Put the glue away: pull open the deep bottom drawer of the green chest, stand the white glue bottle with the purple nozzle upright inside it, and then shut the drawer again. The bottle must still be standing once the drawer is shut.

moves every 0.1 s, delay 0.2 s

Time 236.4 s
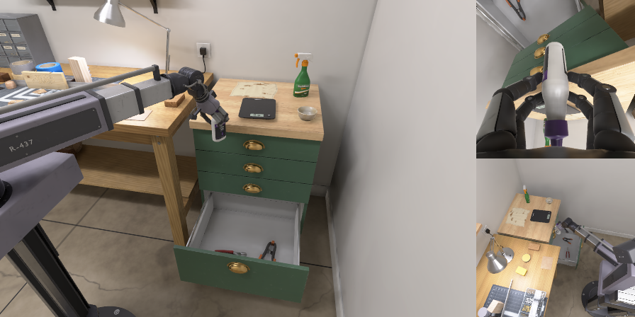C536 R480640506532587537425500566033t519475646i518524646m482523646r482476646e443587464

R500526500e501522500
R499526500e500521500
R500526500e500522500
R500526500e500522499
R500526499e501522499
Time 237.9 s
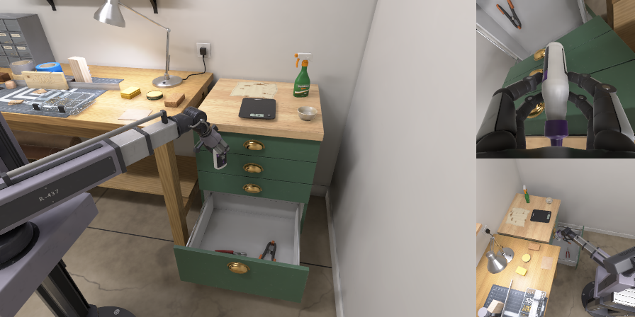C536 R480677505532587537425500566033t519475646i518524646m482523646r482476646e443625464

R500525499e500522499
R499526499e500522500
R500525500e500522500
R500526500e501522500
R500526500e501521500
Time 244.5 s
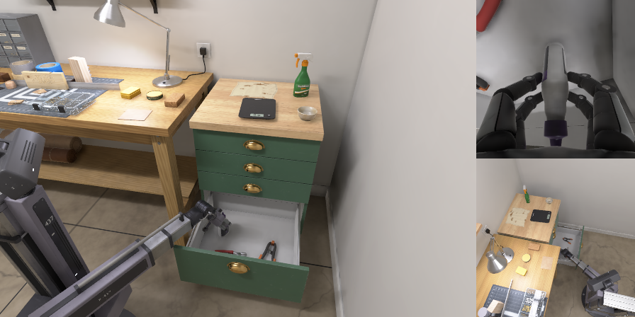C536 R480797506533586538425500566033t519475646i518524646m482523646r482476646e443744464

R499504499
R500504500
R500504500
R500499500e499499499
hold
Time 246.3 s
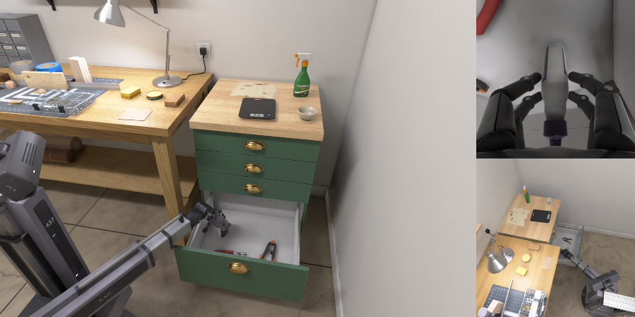C536 R480798505533586538425500566047t519467646i518531646m482531646r482468646e443745463

hold
R500495500e500496500
R500487500e500487500
R500479500e499481499
R500474500e498478498
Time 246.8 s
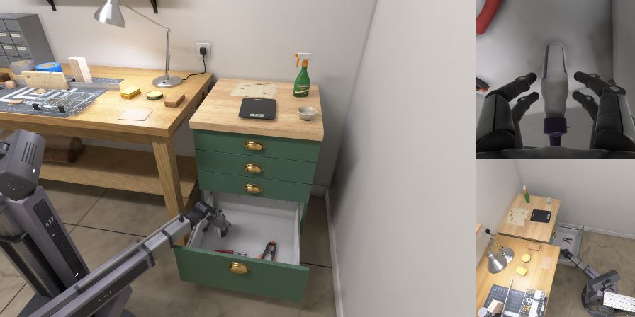C536 R480796505533586538425500566058t519463646i518537646m482537646r482463646e443743463

R500472500e498478497
R500473500e498478498
R500476500e500478500
R500483500e502481503
hold
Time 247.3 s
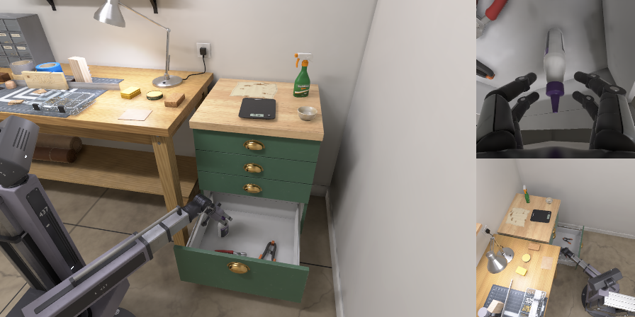C536 R480783505534586539425500566058t519463646i518537646m482537646r482463646e442730463

hold
hold
hold
R498499500503501502500t500499500i500501500m500502500r500499500
R496497500506502504500t500496500i500504500m500504500r500496500
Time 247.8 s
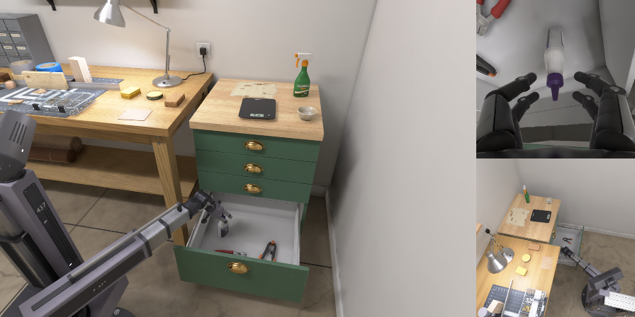C536 R480781505533586538425500566058t519463646i518537646m482537646r482463646e443728463

R495496500509503506500
R494494499512503508500
R495492495513504509500
R496490491514504509500
R497488487514504509500
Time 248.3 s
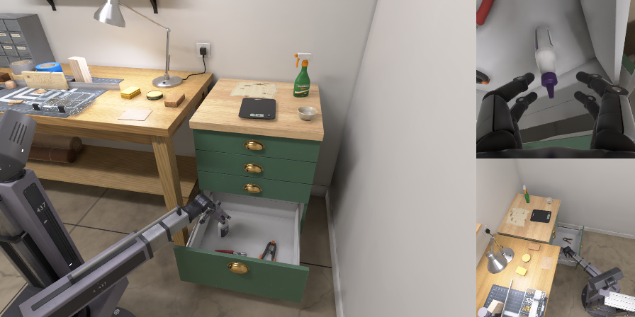C536 R477778505525582552430479568065t519459646i518541646m482540646r482459646e444728455

R498486483515504510500
R500485479515504510500
R502484476514504510500
R503483474514504509500
R504481470514505510500
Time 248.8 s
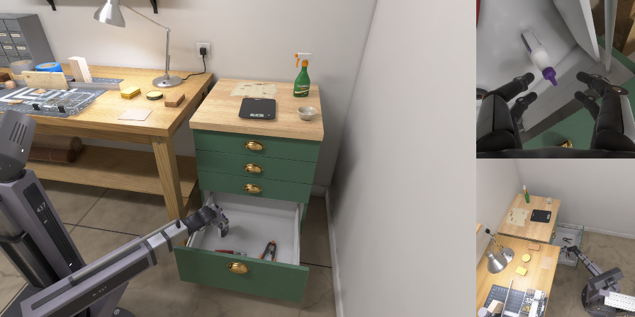C536 R476770495516569571442449563065t519459646i518541646m482540646r482459646e447728436

R505480467514505510500
R507479465514504509500
R509478462514504509500
R510477461514504509500
R511477458514504510500
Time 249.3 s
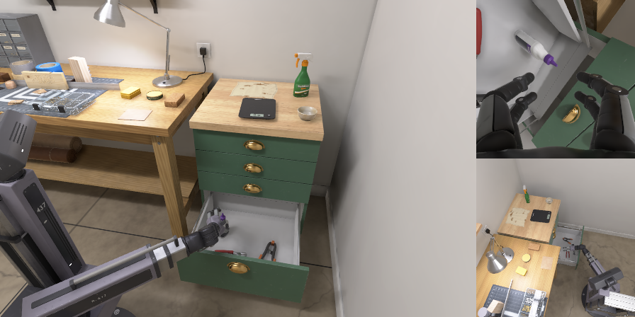C536 R479759477512550586459424550065t519459646i518541646m482540646r482459646e450728413

R512477457514504510500
R512477456513504509500
R512478457512504508500
R514479455512504508500
R514480456511504507500
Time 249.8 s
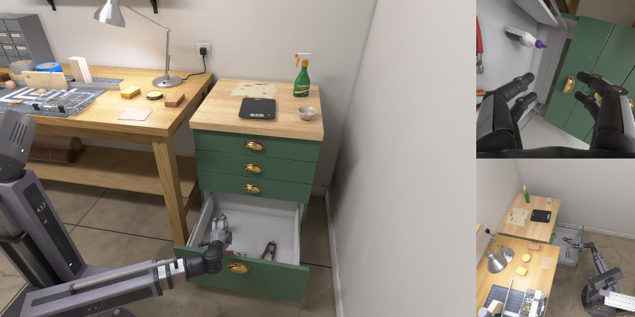C536 R486745454512529595477408531065t519459646i518541646m482540646r482459646e455728388

R514480457511503507500
R514480456511503507500
R514482458510503507500
R514483460509503506500
R512486466508503505500
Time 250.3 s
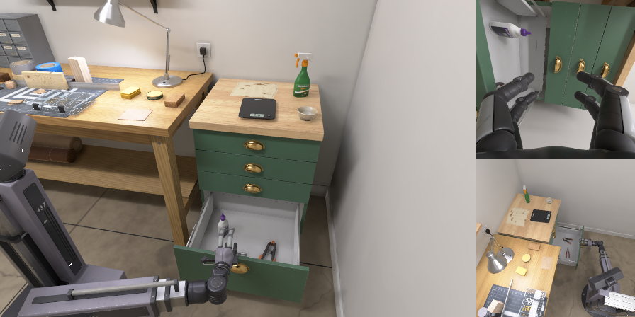C536 R494734429515511598492401512065t519459646i518541646m482540646r482459646e460728367

R510488471507502505500
R508490478505501504500
R506493484504501502500
R503496491502501501500
hold
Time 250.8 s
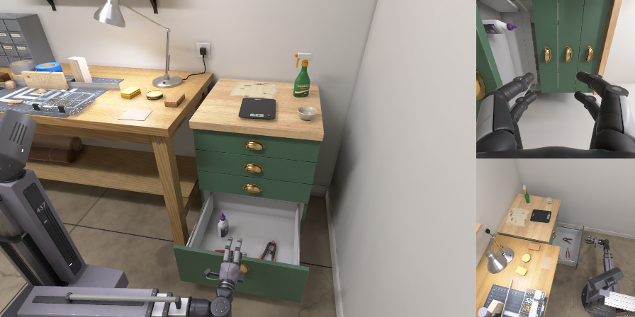C536 R499728414518501598500400501065t519459646i518541646m482540646r482459646e463728355

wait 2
R500501500
R500505500e500505500
R500512500e500512500
R500518500e500518500
R500522500e500520500
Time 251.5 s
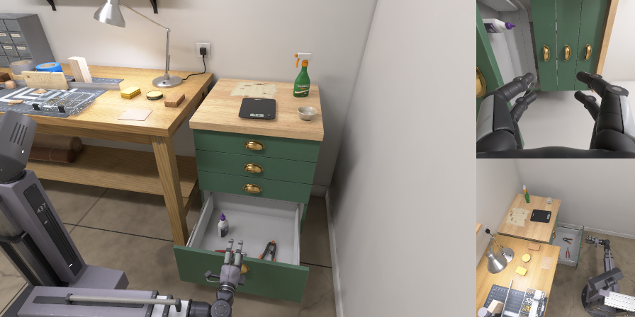C536 R499730414519500598500400500065t519459646i518541646m482540646r482459646e463730354

R500527500e500522500
R500528500e500522500
R500527500e500522500
R500524500e500522500
R500524500e500521500
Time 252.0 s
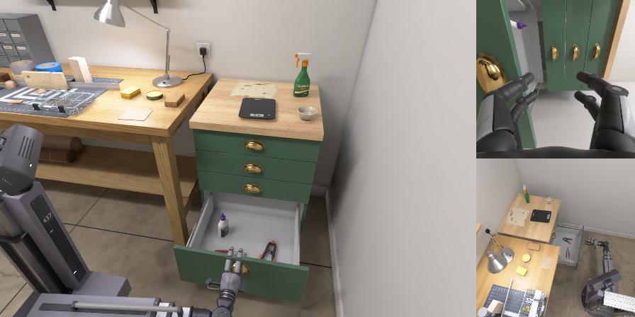C536 R499744414519502598500400502065t519459646i518541646m482540646r482459646e463742354

R500524500e500522500
R500525500e500521500
R500524500e500521500
R500524500e500521500
R500524500e500522500
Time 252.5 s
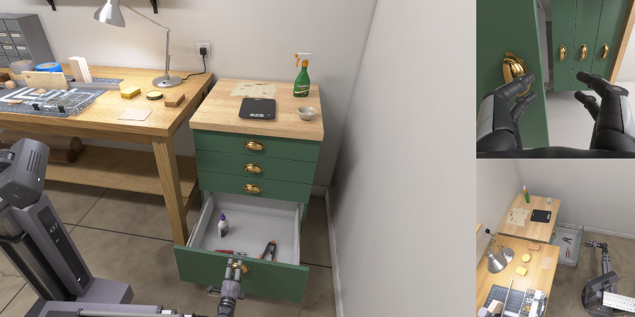C536 R499756414519502598500400502065t519459646i518541646m482540646r482459646e463755354

R500524500e500522500
R500525500e500522500
R500524500e500521500
R500520500e500521500
R500515500e500519500
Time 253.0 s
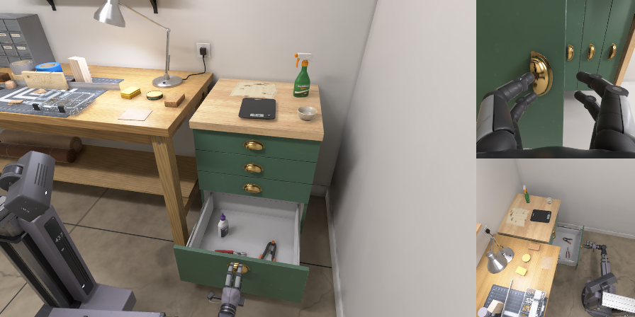C536 R499768414519502598500400502065t519459646i518541646m482540646r482459646e463767354

R500509500e500511500
hold
hold
R502499509t500502500i500498500m500498500r500502500
R504500518t500505500i500495500m500495500r500505500
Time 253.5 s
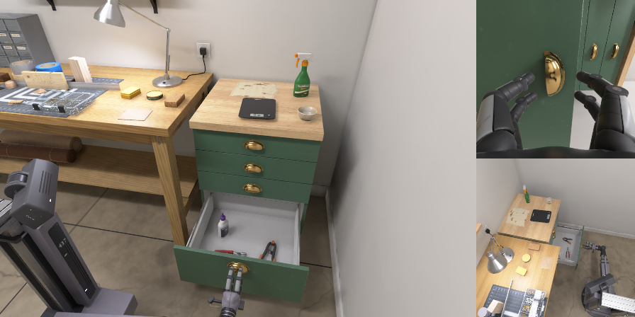C536 R499773414519500598500400500065t519459646i518541646m482540646r482459646e463773354

R504500521
R504500519t500505500i500495500m500495500r500505500
R503500517t500505500i500495500m500495500r500505500
R503500517t500505500m500495500r500505500
R504500522t500505500i500496500
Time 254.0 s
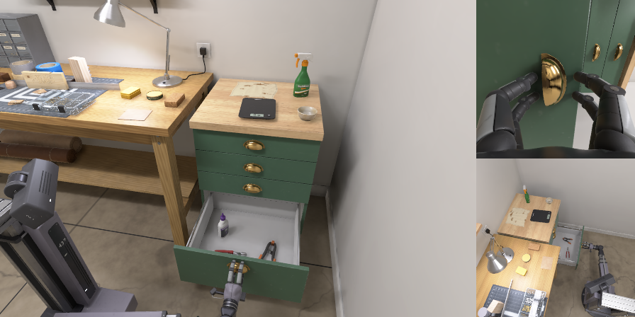C536 R501773423519500598500400500053t519466646i518535646m482535646r482464646e465773362

R505500526t500505500i500496500m500496500r500505500
R506500533t500504500i500496500m500496500r500505500
R507500539t500505500i500496500m500496500
R508500543t500504500i500496500m500496500r500505500
R509500545t500504500i500496500m500496500
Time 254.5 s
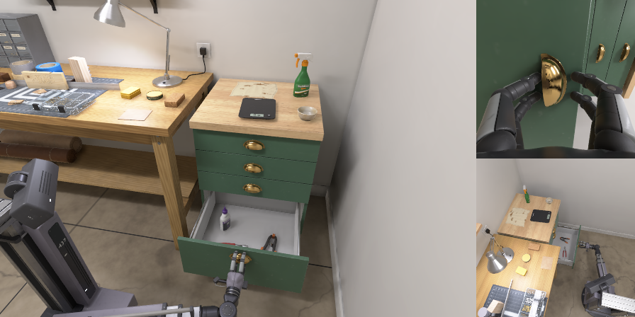C536 R504773438519500598500400500042t519473646i518531646m482532646r482467646e468773375

R509500546t500504500i500496500m500496500r500505500
R509500547t500504500i500496500m500496500
R509500547t500504500i500496500m500496500r500504500
R509500546t500504500i500496500r500504500
R509499546t500504500i500496500m500496500r500504500
